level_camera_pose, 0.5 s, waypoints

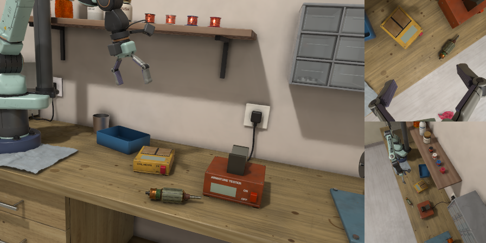R -114 101 711, 29 95 11, 78 -17 -60, 92. Camera 378, 2 26 97, 100 -8 0
R471525428529595511578483440092

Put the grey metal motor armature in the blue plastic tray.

R484558415547588501527487405092
